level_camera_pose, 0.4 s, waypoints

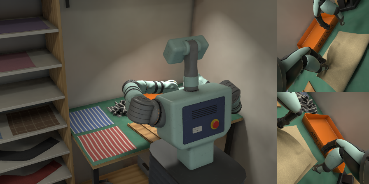R 293 933 1788, 9 99 -6, -68 11 73, 51, tips 12 7 104, 18 71 105, 4 71 105. L 199 946 1676, 4 99 -15, 25 -15 -96, 0, tips 12 -33 105, 19 -41 105, 4 -37 105. Base. Camera 1013, 1 44 90, 100 -2 0
R573733697509599494432511573051t500500500i500500500m500500500 L550737669504599485525485404000t500500500i500500500m500500500 B500500500

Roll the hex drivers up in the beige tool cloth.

L549739671505598480525479406000t504472486i496520490m501509494
